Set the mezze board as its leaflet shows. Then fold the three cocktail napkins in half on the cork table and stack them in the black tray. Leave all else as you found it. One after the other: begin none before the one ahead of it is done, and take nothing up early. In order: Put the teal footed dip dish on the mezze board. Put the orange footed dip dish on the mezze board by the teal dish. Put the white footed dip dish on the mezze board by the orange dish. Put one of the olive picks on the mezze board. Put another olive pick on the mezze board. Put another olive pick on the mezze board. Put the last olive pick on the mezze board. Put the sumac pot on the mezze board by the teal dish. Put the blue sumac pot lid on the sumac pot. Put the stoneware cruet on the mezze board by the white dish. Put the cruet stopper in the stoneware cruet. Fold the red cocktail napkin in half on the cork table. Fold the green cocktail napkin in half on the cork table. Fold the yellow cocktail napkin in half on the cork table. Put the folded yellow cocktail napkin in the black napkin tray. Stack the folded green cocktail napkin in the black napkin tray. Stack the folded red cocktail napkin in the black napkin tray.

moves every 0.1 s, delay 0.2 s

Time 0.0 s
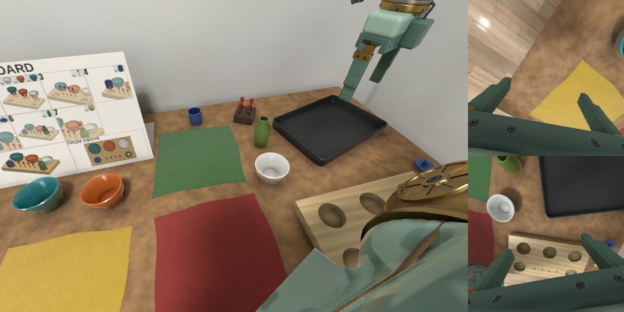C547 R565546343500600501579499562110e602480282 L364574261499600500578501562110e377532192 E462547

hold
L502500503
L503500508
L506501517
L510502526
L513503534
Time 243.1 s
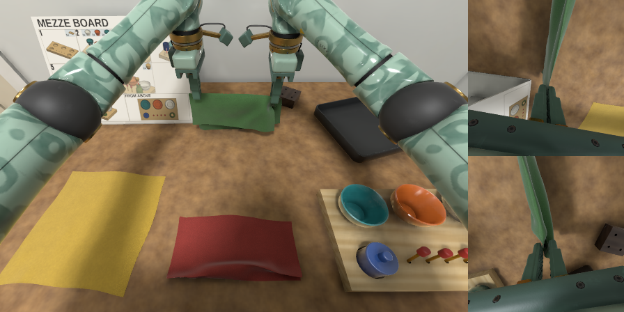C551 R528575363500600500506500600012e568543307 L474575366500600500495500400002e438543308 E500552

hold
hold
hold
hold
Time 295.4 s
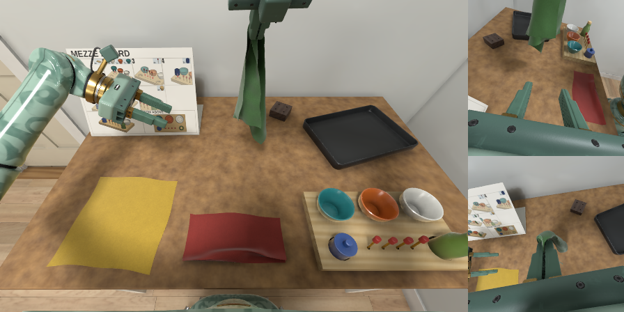C551 R510531349493580559600502509002e583499298 L459576345585553500500500400045e390571281 E500552

R499499500499513500500
R499499500499513500500
R500499500498514500500
R500499500498514500500
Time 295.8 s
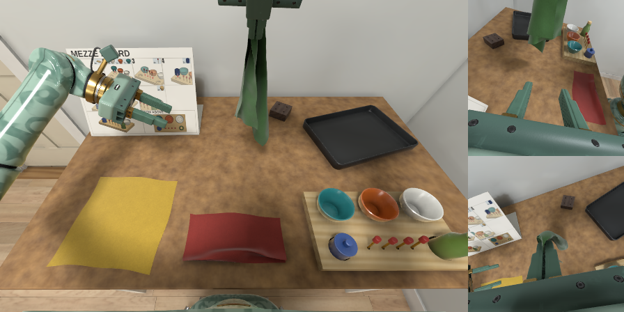C551 R510531350505582557599502489002e576494297 L459576345585553500500500400045e390571280 E500552

R499499500499513500500
R499500499499512500500
R500500499499511500500
R500499500499510500500
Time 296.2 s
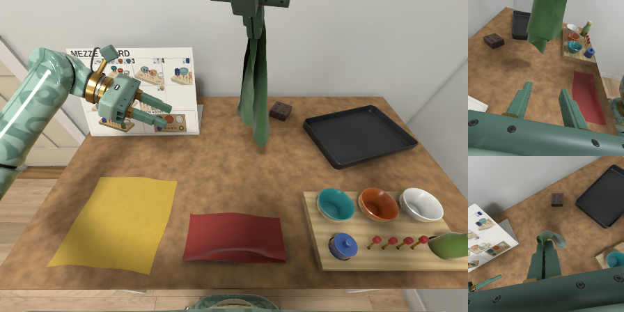C551 R510531350516583553595501469002e568490295 L459576345585553500500500400045e390571280 E500552

R500499500499508500500
R500499499499506500500
R500500499499505500500
R500499500499504500500
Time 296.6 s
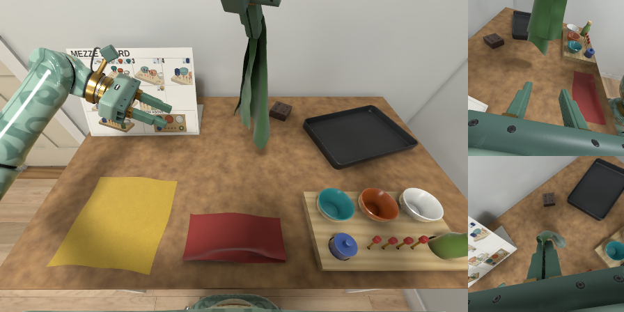C551 R509531350523584549590501456002e563487294 L459576345585553501500500400045e390571280 E500552

hold
R500499499500501500500
hold
hold
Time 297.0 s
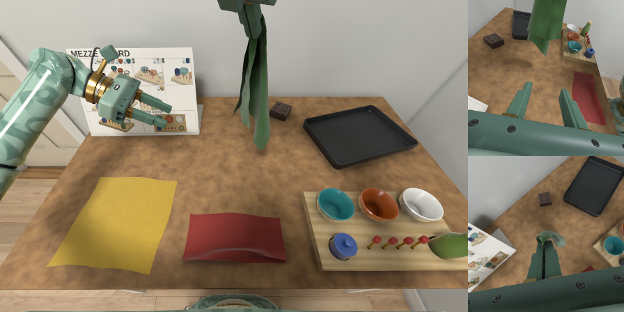C551 R509531350526585546587500451002e560487294 L459576345585553500500500400045e390571280 E500552

hold
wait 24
Le494492500
Le488483499
L500499500e486477499
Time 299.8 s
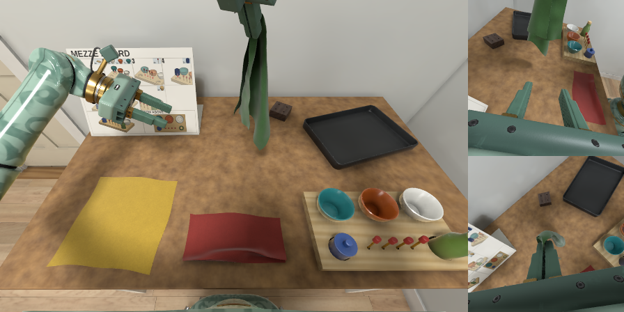C551 R509531350526585546587500451002e560487294 L459576345585553500500500400045e390571281 E500552

Le487476499
Le488476500
Le490477500
Le491477500
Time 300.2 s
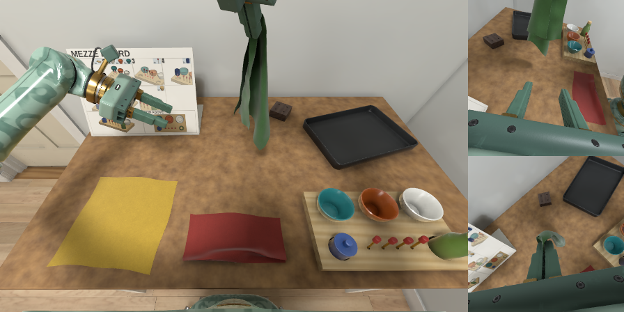C551 R509531350526585546587500451002e560487294 L459576345585553500500500400045e385563280 E500552

Le493479500
hold
hold
hold
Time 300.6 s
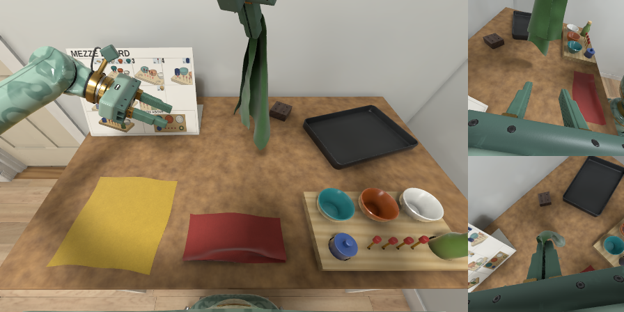C551 R509531350526585546587500451002e560487294 L459576345585553501501500400045e381553280 E500552

hold
L504499499500498500496
L508500497501496499500
L515500495501492499496
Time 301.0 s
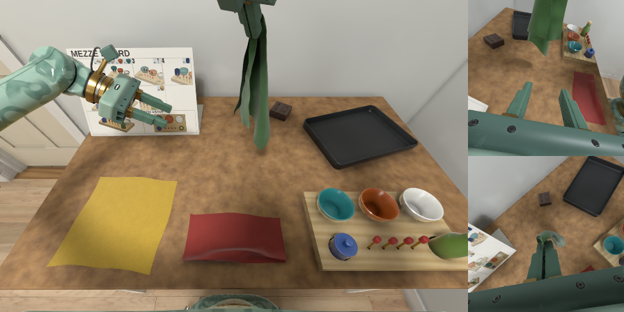C551 R509531350526585546587500451002e560487294 L459576345585553501501500400045e381552280 E500552

L521501494501489498500
L526501493501486497500
L529501492501485497500
L529500492501484497500e496495497
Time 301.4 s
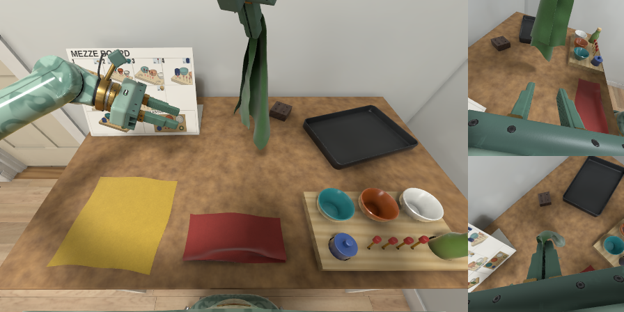C551 R509531350526585546587500451002e560487294 L467576343585551512514501401037e379553278 E500552

L529500492502484497500e499493501
L529500491502484497500e502496504
L530500490502485497500e506504507
L530500490501485497500
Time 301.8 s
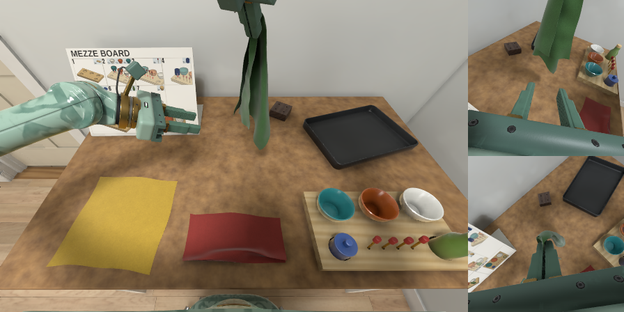C551 R509531350526585546587500451002e560487294 L479577340582547533536502407037e378552277 E500552

L529501491501484497500
L528500492502483496500
L527499493502483496500
L525499493501485497500
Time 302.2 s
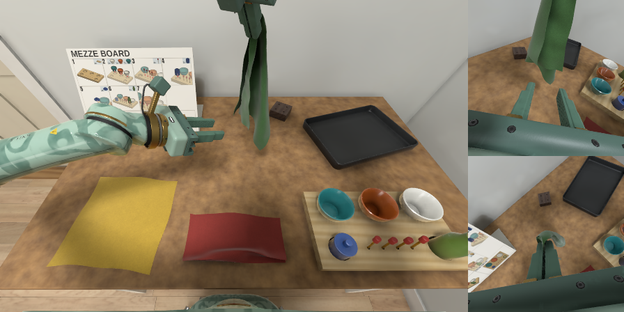C551 R509531350526585546587500451002e560487294 L491578336574543551556502417037e383558280 E500552

L522500494501486497500
L517500495501490498500
L511500496501493498500
L505500498
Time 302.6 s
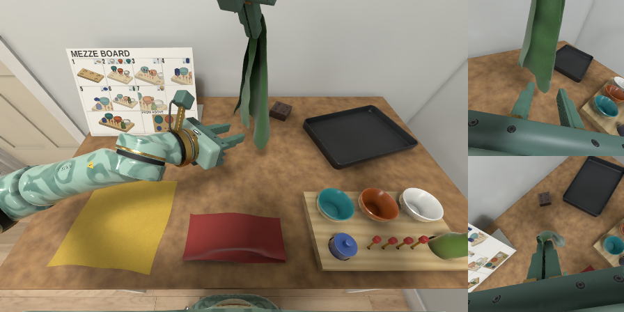C551 R509531350526585546587500451002e560487294 L501577333564538566572500430037e396574284 E500552

hold
hold
hold
L501500501500499500496
L503501503500497500500
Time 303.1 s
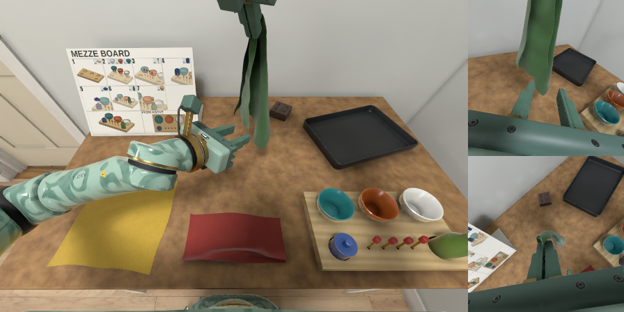C551 R509531350526585546587500451002e560487294 L503577333562537569575500433037e402579285 E500552

L506503506500494500496
L507504508500491501500
L509504510500489500496
L510504511500489500500
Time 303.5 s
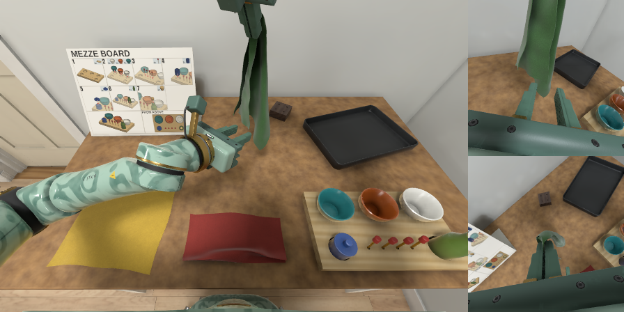C551 R509531350526585546587500451002e560487294 L505578335557537573579500438030e405580286 E500552

L509504511500489500500
L507504509500490500500
L505503506500493500500
L504501504500495500500e511502502
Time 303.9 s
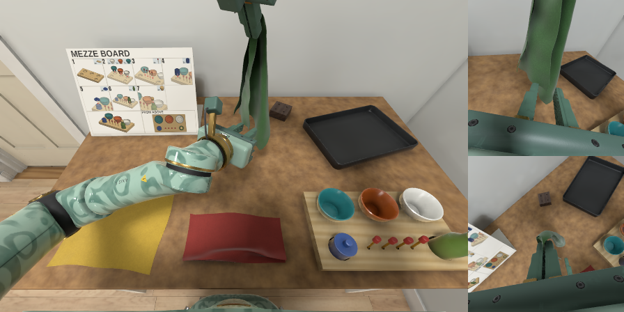C551 R509531350526585546587500451002e560487294 L509580340545537581587500451026e416586287 E500552

hold
hold
L500500499
hold
